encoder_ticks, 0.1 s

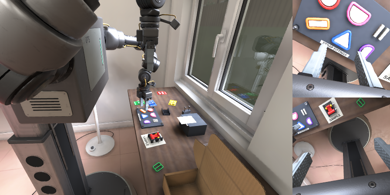R joints 132 -3 -87 117 -68 37 -142, 315 34 429, 0 0 -100, 0 -100 0, 110. L joints 83 45 -116 138 -72 -27 27, 313 288 89, 0 0 -100, 46 -89 0, 50. Torso joints 721. Base. Camera 271 -495 555, 6 89 -45, 100 -6 2
3549,2018,1055,3375,1270,2467,427,110,2988,2562,724,3620,1233,1743,2360,50,721,0,0,2048

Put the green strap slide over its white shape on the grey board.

3549,2019,1055,3376,1270,2467,428,110,2988,2562,724,3620,1233,1743,2361,49,721,0,0,2047
